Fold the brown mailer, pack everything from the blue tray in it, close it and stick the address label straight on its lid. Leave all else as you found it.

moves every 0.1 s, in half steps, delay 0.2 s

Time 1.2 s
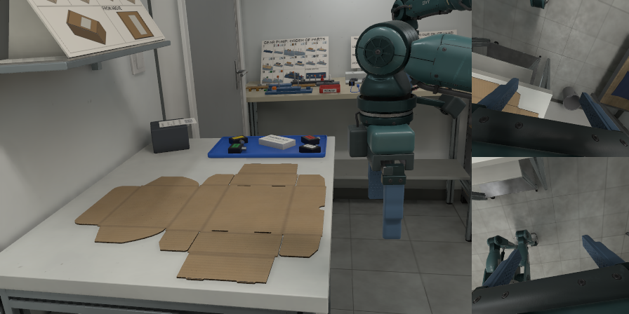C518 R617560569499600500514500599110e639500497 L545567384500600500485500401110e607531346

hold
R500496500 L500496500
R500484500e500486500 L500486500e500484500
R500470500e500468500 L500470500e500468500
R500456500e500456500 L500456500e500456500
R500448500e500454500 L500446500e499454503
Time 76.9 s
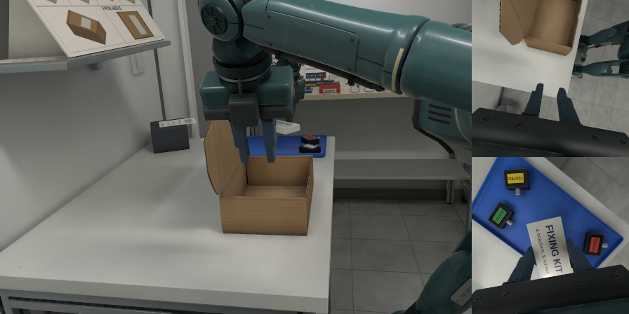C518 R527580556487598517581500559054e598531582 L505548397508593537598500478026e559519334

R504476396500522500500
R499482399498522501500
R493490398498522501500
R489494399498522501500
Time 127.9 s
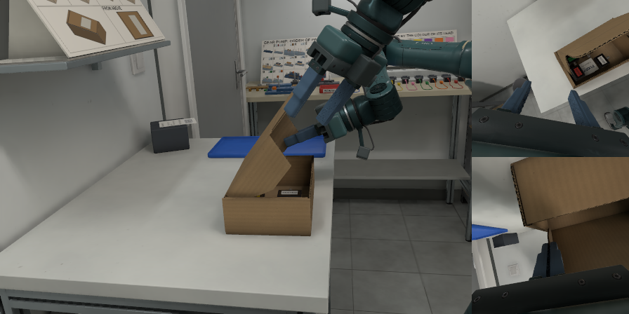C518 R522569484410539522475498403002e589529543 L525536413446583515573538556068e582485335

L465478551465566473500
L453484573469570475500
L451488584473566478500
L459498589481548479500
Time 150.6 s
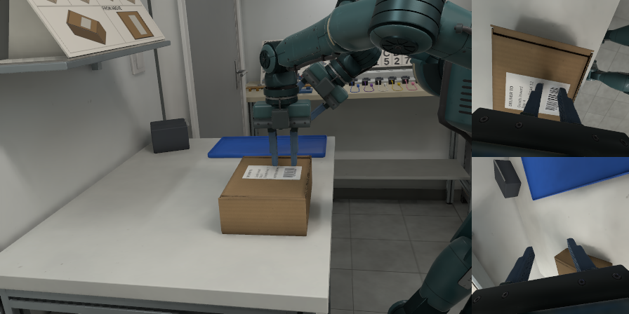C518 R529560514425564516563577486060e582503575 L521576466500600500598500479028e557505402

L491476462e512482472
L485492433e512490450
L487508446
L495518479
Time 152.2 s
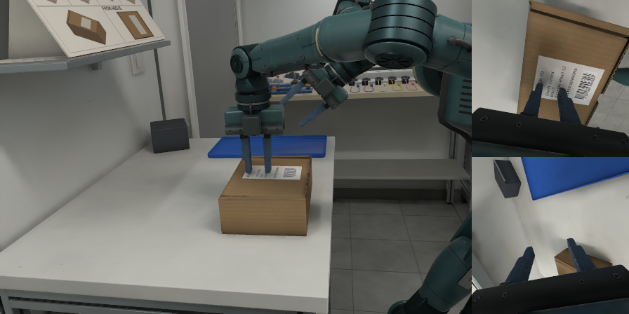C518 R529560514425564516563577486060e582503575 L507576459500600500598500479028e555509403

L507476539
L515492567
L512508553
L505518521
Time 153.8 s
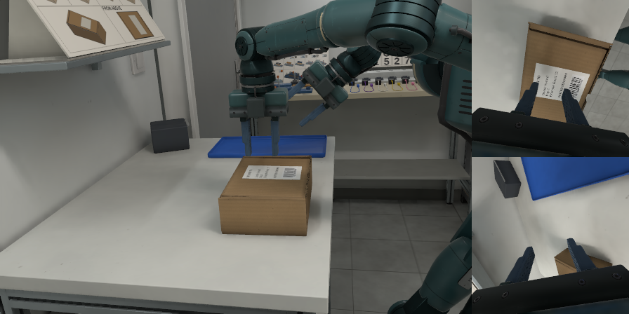C518 R529560514425564516563577486060e582503575 L509568461500600502598501479048e557505402

L500478398508500497500e532496415
L502480397508500497500e533498421
L501480400508500497500e534504426
L501482400508500497500e535508430
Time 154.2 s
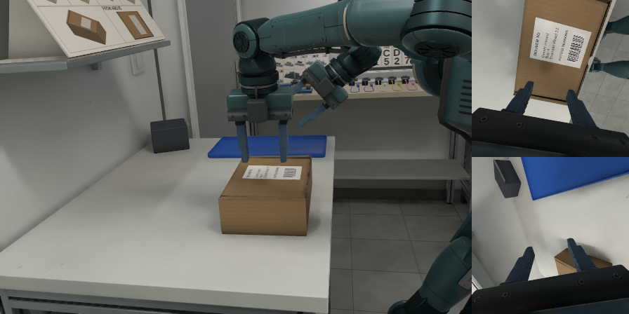C518 R529560514425564516563577486060e582503575 L509564439501600508598500479060e562504382

L501482400506500498500
L502480397506500498500
L501482407506500498500
L500488440
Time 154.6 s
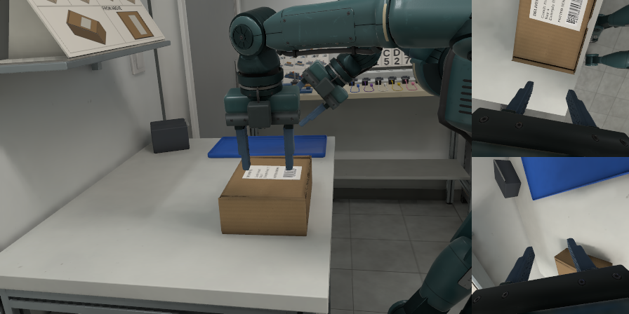C518 R529560514425564516563577486060e582503575 L510560421503599513598500479060e570506367

hold
L500500500
hold
hold
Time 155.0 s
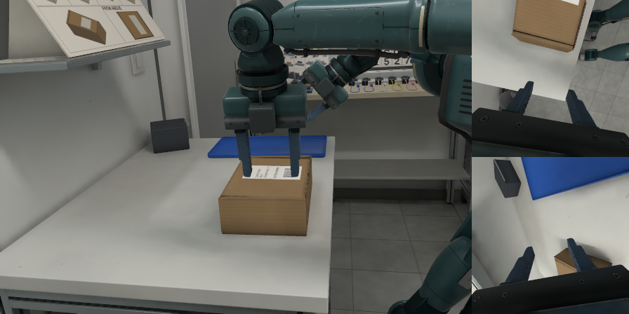C518 R529560514425564516563577486060e582503575 L510557405503599517598500479060e574508361

hold
L500500500
L502500499
hold
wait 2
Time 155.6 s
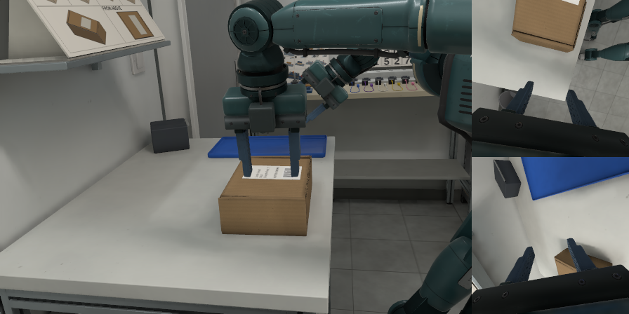C518 R529560514425564516563577486060e582503575 L510557405503599516598500479060e574508361

hold
hold
hold
hold
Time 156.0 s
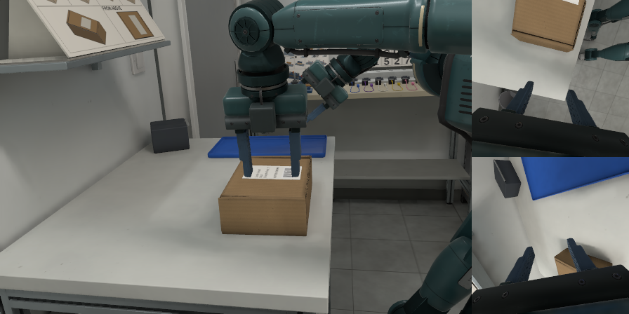C518 R529560514425564516563577486060e582503575 L510557405503599516598500479060e574508360

hold
hold
hold
hold
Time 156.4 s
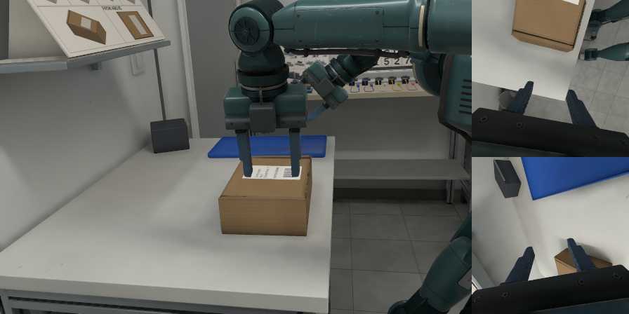C518 R529560514425564516563577486060e582503575 L510557405503599516598500479060e574508360

done
